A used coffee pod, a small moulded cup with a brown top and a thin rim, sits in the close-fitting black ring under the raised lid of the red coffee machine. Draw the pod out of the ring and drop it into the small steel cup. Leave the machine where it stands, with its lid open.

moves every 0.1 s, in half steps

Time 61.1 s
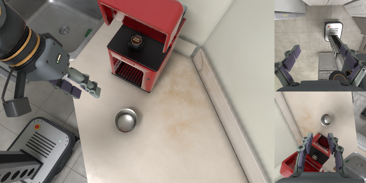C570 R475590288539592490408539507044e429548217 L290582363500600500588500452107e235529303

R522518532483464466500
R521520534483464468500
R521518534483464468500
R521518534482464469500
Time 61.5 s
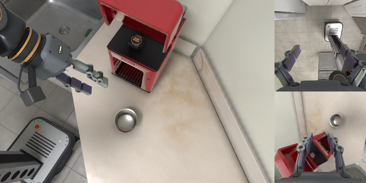C570 R479594294557582491418555484044e429546219 L290582363500600500588500452107e235529303

R523516535482464469500
R522516537480464469500
R522518538480464469500
R520516538480464469500
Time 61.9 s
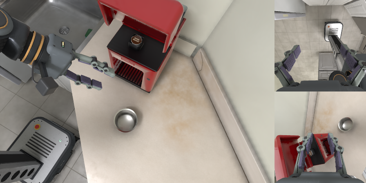C570 R483598301573568496437566460044e431545223 L290582363500600500588500452107e235529303

R519516540479464471500
R519516540479464471500
R520516542479464471500
R519516544479464471500
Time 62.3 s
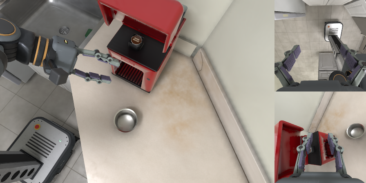C570 R487600308584555505458569441044e433546227 L289582363500600500588500452107e235529303

R519516544479464471500
R517516545477464470500
R517516545477464470500
R517516545477464470500
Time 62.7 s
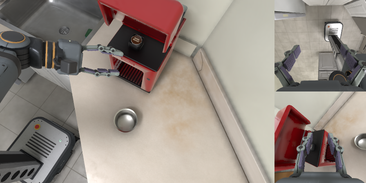C570 R490603315590541516483565426044e435548231 L290582363500600500588500452107e235529303

R516516547479464471500
R516516547480466469500
R514514546478466468500
R515516544478466468500
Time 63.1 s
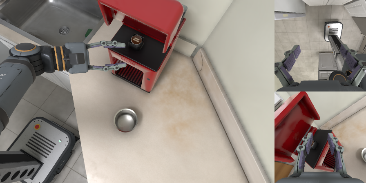C570 R493606323591528529509556417044e438551235 L290582363500600500588500452107e235529303

R515514544478466468500
R516516543478466468500
R514516542478466468500
R514516542478466468500
